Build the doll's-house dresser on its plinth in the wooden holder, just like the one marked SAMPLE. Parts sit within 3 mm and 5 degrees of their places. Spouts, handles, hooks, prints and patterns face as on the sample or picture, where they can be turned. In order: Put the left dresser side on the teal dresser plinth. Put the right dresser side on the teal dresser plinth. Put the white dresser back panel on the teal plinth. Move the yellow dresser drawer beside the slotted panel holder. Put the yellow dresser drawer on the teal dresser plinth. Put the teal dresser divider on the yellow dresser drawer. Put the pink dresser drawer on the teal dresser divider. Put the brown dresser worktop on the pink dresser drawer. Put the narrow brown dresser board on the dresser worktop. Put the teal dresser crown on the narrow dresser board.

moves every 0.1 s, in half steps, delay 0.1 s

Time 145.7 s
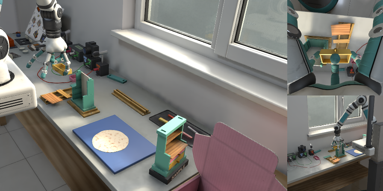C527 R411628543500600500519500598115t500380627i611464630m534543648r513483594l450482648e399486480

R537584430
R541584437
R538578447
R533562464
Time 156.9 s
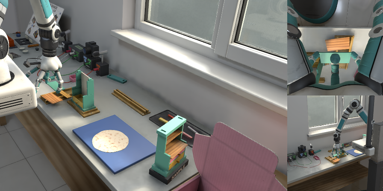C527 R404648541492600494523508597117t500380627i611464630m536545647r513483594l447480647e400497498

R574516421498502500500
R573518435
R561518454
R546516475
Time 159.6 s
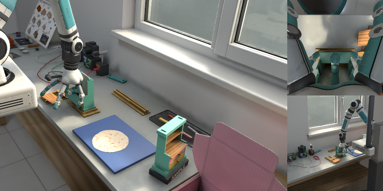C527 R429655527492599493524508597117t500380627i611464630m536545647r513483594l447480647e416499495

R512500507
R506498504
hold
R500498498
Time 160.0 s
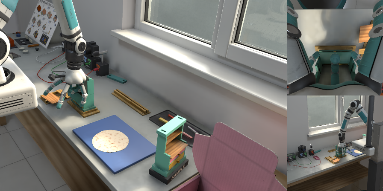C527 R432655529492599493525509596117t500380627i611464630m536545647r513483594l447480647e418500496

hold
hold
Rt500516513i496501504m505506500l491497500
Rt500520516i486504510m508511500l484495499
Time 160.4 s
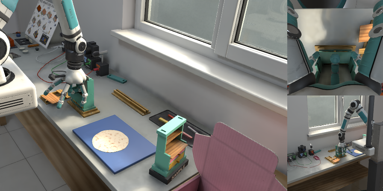C527 R432655530492599493525509596117t500380627i611464630m536545647r513483594l447480647e418500496

Ri485505511m510514499l482494498
Rt500509505i485505510m504507499l491498499
Rm498500499l502502500
Rm495496500l506504501
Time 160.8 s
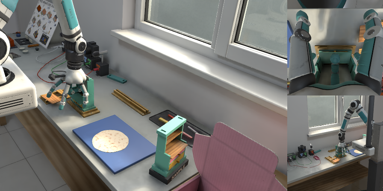C527 R432655530492599493525509596114t500399642i597469641m544557647r513483594l431475646e418500496

Rm496497500
Rl503502500
hold
hold
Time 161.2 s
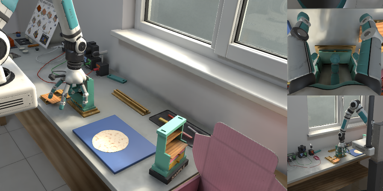C527 R432655530492599493525509596109t500401642i592470644m539553647r513483594l437479647e418500496

R493498491
R483498485502498500500
R469500480502496500500t500499500
R458500477502490498500
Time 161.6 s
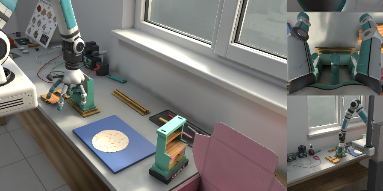C527 R429655528492599494524508597109t500401642i592470644m539553647r513483594l438480647e417499496

R449500490506476494500
R443500508509464493500
R452502521509460493500
R466502528508466495500
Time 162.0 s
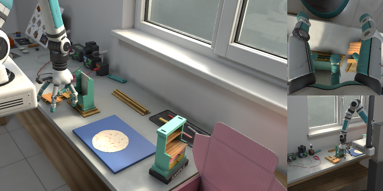C527 R418656528497600497504503600110t500400642i592470644m539553647r513483594l438480647e410497496

R488500527504480496500
R506498523502490498500
R515498515
R515498511
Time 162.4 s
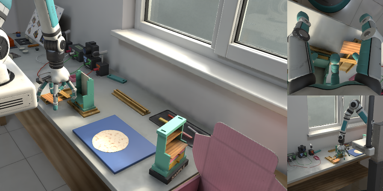C527 R416656534500600500489500599110t500400642i592470644m539553647r513483594l438480647e406498498

R510498507
R506498502
hold
hold
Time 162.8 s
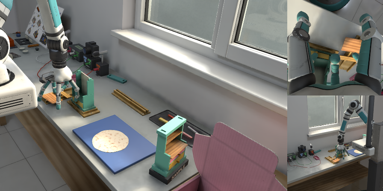C527 R419656535500600500490500599110t500400642i592470644m539553647r513483594l438480647e408499499

hold
R494496496
R488494493500504500500
R478488500500512500500
R469480516500522500500
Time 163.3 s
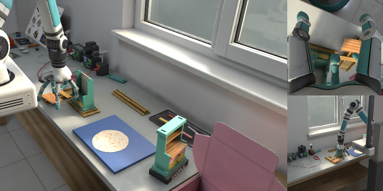C527 R417656535500600500491500600110t500400642i592470644m539553647r513483594l438480647e407498498

R461472539500536500500
R458468561500550500500
R460466581502560500500
R465468594502566502500
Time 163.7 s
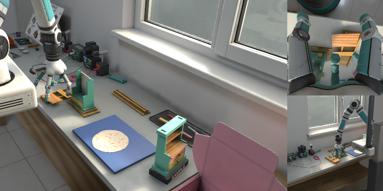C527 R408649546501600500524500597110t500400642i592470644m539553647r513483594l438480647e399497498

R473474600500570502500
R481482605500570500500
R492490610502570500500
R500496610502570500500
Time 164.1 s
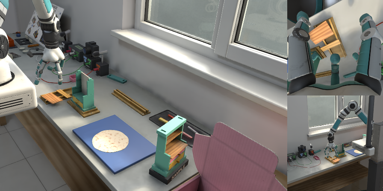C527 R403645566501600500565500576110t500400642i592470644m539553647r513483594l438480647e397501504

R508502609502570502500
R516506607502570500500
R527512604502570500500
R535520601502570500500
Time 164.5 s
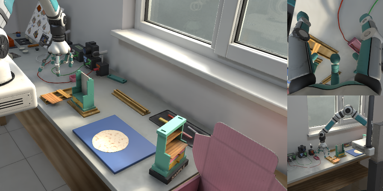C527 R405646594500600499597500525110t500400642i592470644m539553647r513483594l438480647e399519519

R542526591502564500500
R541530579502558500500
R532532560502546500500
R521530542502530498500
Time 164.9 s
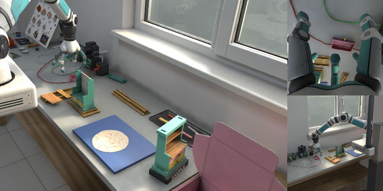C527 R413651612500600499598500483110t500400642i592470644m539553647r513483594l438480647e402534527

R511522521502516498500
R506514506
hold
R500498498502500500500
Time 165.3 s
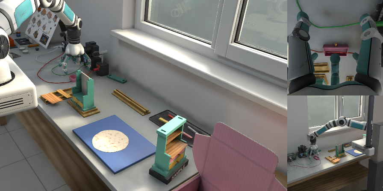C527 R416657619500600499595500468110t500400642i592470644m539553647r513483594l438480647e404545530

hold
hold
Rm497496500l504501500
hold
hold
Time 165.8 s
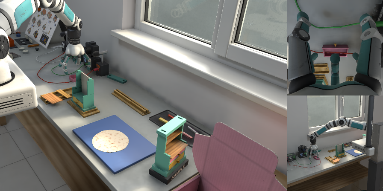C527 R416657619500600500595500468109t500400642i592470644m539553647r513483594l438480647e404545530

hold
hold
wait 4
R500508496
R500520496
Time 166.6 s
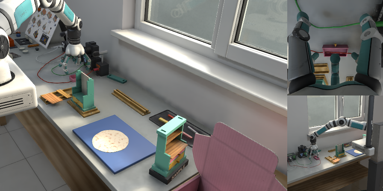C527 R416658619500600500595500468107t500400642i592470644m537550647r513483594l441481647e404545530

R500530498
R500534498
R500526498
R500514496
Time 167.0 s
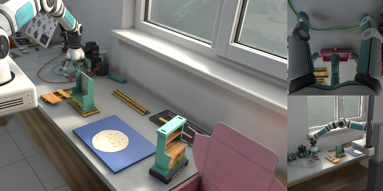C527 R416665619500600500595500468107t500400642i592470644m536550647r513483594l441481647e404549531

hold
hold
hold
Rm490488500l514505500
hold
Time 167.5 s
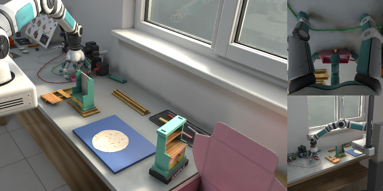C527 R417666619500600500595500468105t500400642i592470644m535547647r513483594l444482647e404550531

Rm491488500l514505500
Rm490488498l514506499
Rm489488498
hold
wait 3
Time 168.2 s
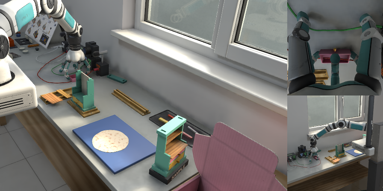C527 R417666619500600500595500468101t500400642i592470644m533542648r513483594l449481647e404550531

R498490496
R496478494500498500500
R489462483500490500500
R478450468500482500500
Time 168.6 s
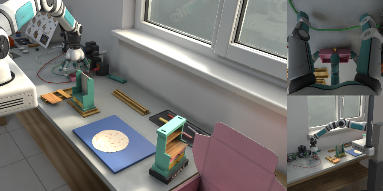C527 R416662617500600500596500471101t500400642i592470644m533542648r513483594l449481648e403546530

R465442449502472500500
R459444431500462500500
R464454413500454500500
R473470400500450500500
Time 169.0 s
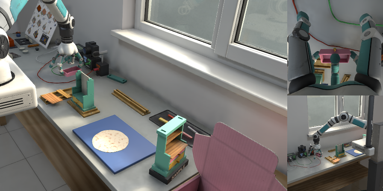C527 R408651603500600501600500499101t500400642i592470644m533542648r513483594l449481648e399524522

R486482391498450500500
R496492383498450500500
R504496380498448500500
R506498380498448500500
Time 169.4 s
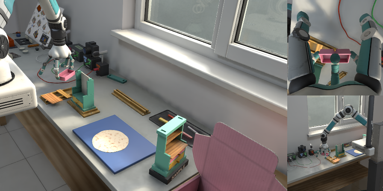C527 R406648581500600501595500533101t500400642i592470644m533542648r513483594l449481648e398512514

R506500380498450500500
R506500380498450500500
R508498380498448500500
R512498383500448500500
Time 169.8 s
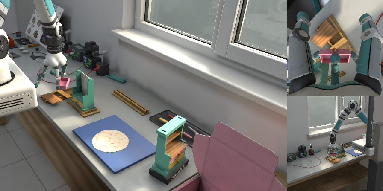C527 R407649555500600501574500567101t500400642i592470644m533542648r513483594l449481648e399500502

R524498387500450500500
R536496394498450500500
R548498413498454498500
R557502434498460498500
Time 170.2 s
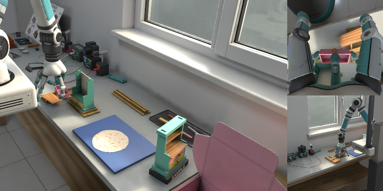C527 R415648529500600501540499592101t500400642i592470644m533542648r513483594l449481648e404492490

R551506457498470500500
R542508479500482500500
R526508494500492500500
R514504503
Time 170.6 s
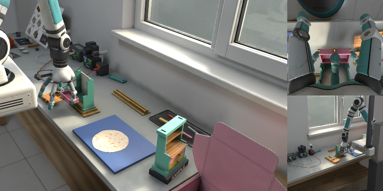C527 R424650523499600501525500597101t500400642i592470644m533542648r513483594l449481648e410493489

R506502502498500498500
hold
hold
hold
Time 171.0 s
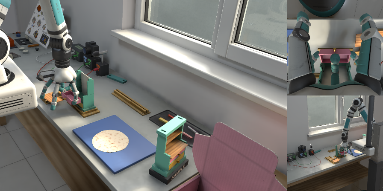C527 R425651524500600500525500597101t500400642i592470644m533542648r513483594l449481648e410493490

R500498500
R502500502
R506500504
R508498505500502500500
R508498505
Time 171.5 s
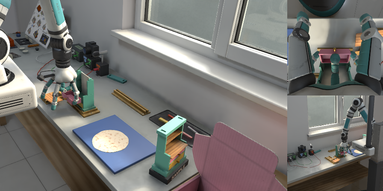C527 R426651525500600500525500597101t500400642i592470644m533542648r513483594l449481648e411494490

R508498505
R506498502
R504500500
R502500500
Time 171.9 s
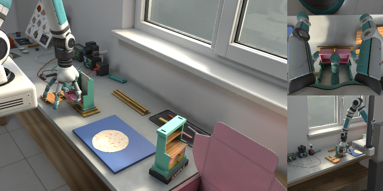C527 R427651526500600500526500597101t500400642i592470644m533542648r513483594l449481648e411494490

hold
hold
hold
R502498500
R508498505
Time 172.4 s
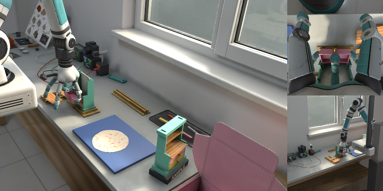C527 R428651527500600499526500597101t500400642i592470644m533542648r513483594l449481648e412494491

R515502509
R517502511
R513502509
R510500507
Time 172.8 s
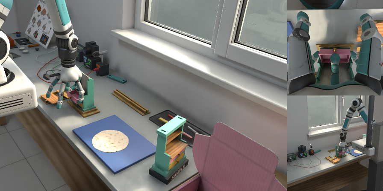C527 R430652529500600499526501597101t500400642i592470644m533542648r513483594l449481648e413495492

hold
hold
hold
R500500498m511515499l482494499
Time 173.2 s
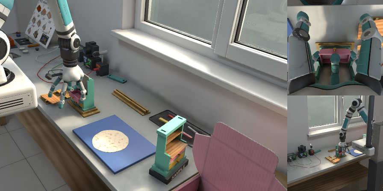C527 R432652530500600499526500597101t500400642i592470644m533542648r513483594l449481648e414496492

hold
R500498498m511515499l482494499
Rm506509499l491498499
Rm500502499l499501499
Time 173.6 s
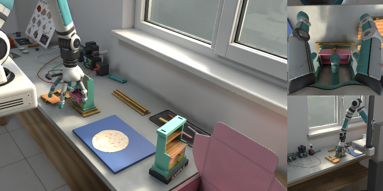C527 R432652530500600499526500597112t500400642i592470644m542555647r513483594l433476647e414496493

Rm498499500l503503500
Rm497498500
hold
hold
R493498491
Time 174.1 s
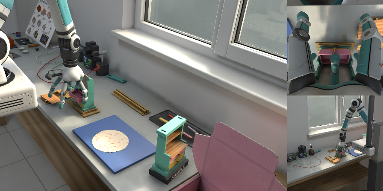C527 R432652530500600499526500597112t500400642i592470644m541556647r513483594l433478647e414496493

R483498483
R470498474500496500500
R456498471502492500500
R447496480502476500500
